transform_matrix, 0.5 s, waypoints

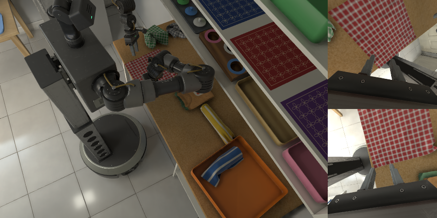R 341 -84 950, 0 31 -95, 99 -13 -4, 40. L 385 149 950, -9 -37 -92, -77 -57 30, 42. Base. Camera -63 -752 2175, 27 35 -90, 82 -57 2
right matrix: 0.135 0.991 0.001 0.341 0.943 -0.129 0.306 -0.084 0.304 -0.041 -0.952 0.950; gripper: 0.040
left matrix: 0.638 -0.765 -0.086 0.385 -0.732 -0.568 -0.375 0.149 0.238 0.302 -0.923 0.950; gripper: 0.042
base: 0.000 0.000 0.000

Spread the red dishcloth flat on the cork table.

right matrix: 0.136 0.990 0.027 0.405 0.955 -0.139 0.261 -0.076 0.262 -0.009 -0.965 0.966; gripper: 0.044
left matrix: 0.100 -0.994 -0.053 0.440 -0.957 -0.081 -0.278 0.126 0.272 0.079 -0.959 0.966; gripper: 0.045
